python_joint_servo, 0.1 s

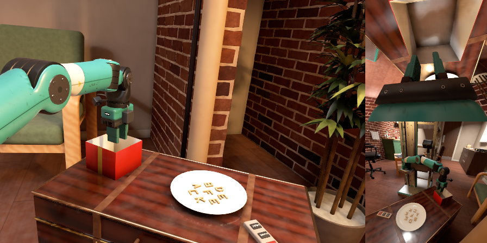R joints -57 65 37 -1 78 -79, 576 443 597, 0 0 -100, 68 73 0, 30. Torso joints 293. Camera 503 -353 925, 32 89 -32, 95 -31 9
arm.servo_j([-1.000, 1.128, 0.640, -0.013, 1.370, -1.374])
arm.gripper.move(0.030)
torso.move(0.293)

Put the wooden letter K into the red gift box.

arm.servo_j([-0.916, 1.079, 0.734, -0.013, 1.325, -1.589])
